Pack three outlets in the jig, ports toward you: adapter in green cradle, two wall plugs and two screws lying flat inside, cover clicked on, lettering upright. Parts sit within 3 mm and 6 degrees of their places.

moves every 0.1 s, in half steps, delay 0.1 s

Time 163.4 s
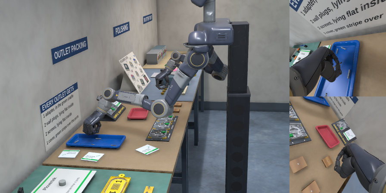C516 R521653832500600500405500469000t517539606i519551608m506543569r490541561l479540555e614623816 L423674700499600500588501548000t518462606i520448608m507456564r490458557l478459552e516634674

L611500540500492508500
L614500541500492508500
L612502544497494507500
L612502542497494507500
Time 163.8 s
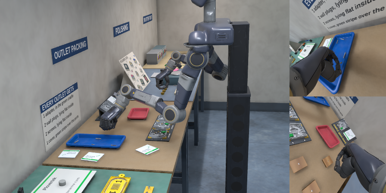C516 R521653832500600500405500469000t517539606i519551608m506543569r490541561l479540555e614623816 L445673708493600499585506552000t518462606i520448608m507456564r490458557l478459552e532642674

L612502542499492506500
L612502542499492506500
L614502541497494507500
L614502543497494507500
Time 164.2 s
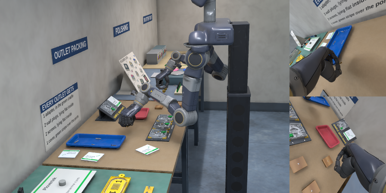C516 R521653832500600500405500469000t517539606i519551608m506543569r490541561l479540555e613623816 L469673718487599498582512557000t518462606i520448608m507456564r490458557l478459552e544646673

L612502544499492506500
L607502538499494506500
L579502528499496504500
L546500516498496502500
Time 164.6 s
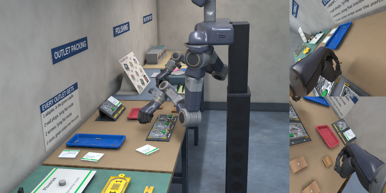C516 R521653832500600500405500469000t517539606i519551608m506543569r490541561l479540555e613623816 L496673728481598495578518560000t518462606i520448608m507456564r490458557l478459552e548646674

L531500510
L531500510
L531500512500500502500e512500512
L531500510498498502500e530502517
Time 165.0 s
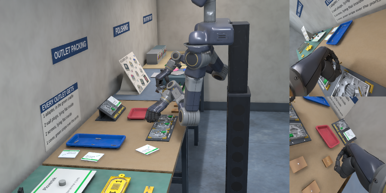C516 R521653832500600500405500469000t517539606i519551608m506543569r490541561l479540555e613623816 L502673730481598495577519562000t518462606i520448608m507456564r490458557l478459552e548646675

L531500510e536502518
L530512508500498502500e531502512
L530532508500498502500e517500505
L523538506
